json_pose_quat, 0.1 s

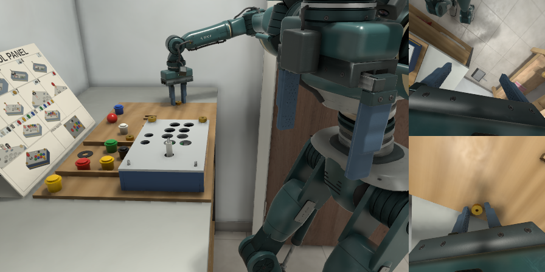R 276 -567 23, -1 0 -100, 97 24 -1, 34. L 335 289 256, 0 0 -100, 0 100 0, 110. Base. Camera 546 537 401, -29 -86 -42, -95 32 -1
{"right": {"position": [0.276, -0.567, 0.023], "rotation": [0.002, -0.615, -0.789, 0.002], "gripper": 0.034}, "left": {"position": [0.335, 0.289, 0.256], "rotation": [0.000, 0.000, -1.000, 0.000], "gripper": 0.110}, "base": [0.000, 0.000, 0.000]}

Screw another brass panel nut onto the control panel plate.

{"right": {"rotation": [-0.001, -0.614, -0.789, -0.001], "gripper": 0.000}}
